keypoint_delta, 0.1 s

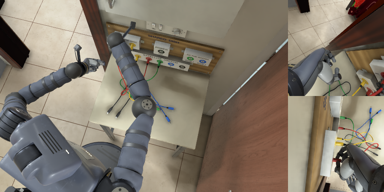R -126 1171 659, -42 64 64, 59 73 -34, 0, tips 11 41 104, 18 59 108, 7 45 63, -10 43 56, -22 42 51. L -211 1262 604, 84 48 26, 54 -66 -52, 11, tips 17 -29 107, 17 -65 108, 7 -43 74, -10 -40 66, -21 -39 59. Base. Camera 1368, 0 95 31, 100 0 0

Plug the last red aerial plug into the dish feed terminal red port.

R501499501500500500500500501t507499501i501496497m500498508r500499504l501497504 L500500500498503503503497498t501501500i500500500m500500500r500500500l501500499 B500500500
